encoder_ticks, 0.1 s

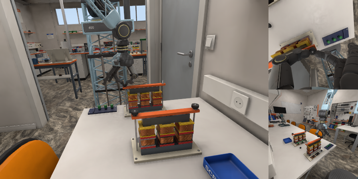R joints 21 66 41 133 77 -40 42, 458 133 191, -1 -3 -100, -42 -91 3, 15, tips 0 -22 158, 30 114 165, 0 16 160, -30 114 166. Torso joints 760. Camera 1231 133 430, -94 7 -34, 9 99 -6
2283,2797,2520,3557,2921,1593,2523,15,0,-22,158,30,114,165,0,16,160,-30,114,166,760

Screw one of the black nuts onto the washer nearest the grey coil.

2310,2819,2545,3553,2927,1568,2757,1,0,-15,155,30,106,170,0,5,155,-30,109,170,760
